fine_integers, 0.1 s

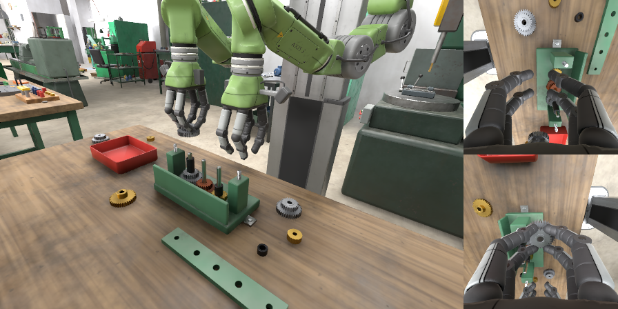R 454 -109 990, 0 1 -100, -100 1 0, 8, tips 20 -11 145, 18 13 145, -18 11 145, -18 -12 145. L 462 65 978, 0 0 -100, 100 -3 0, 22, tips 19 19 146, 18 -20 146, -18 -19 146, -18 19 146. Base. Camera 832 311 1176, -72 -54 -44, -61 79 3
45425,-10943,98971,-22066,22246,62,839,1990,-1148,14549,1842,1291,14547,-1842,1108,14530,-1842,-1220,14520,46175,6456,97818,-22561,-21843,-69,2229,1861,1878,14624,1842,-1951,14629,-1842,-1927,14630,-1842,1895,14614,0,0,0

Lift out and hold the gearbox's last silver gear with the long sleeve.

43117,-15154,96918,-22141,22320,65,0,1842,364,13852,1842,-1054,13368,-1842,-1119,13428,-1842,982,13421,48131,1569,97866,-22459,-21935,-64,2234,1856,1894,14628,1842,-1962,14624,-1842,-1883,14590,-1842,1880,14562,4,3,0
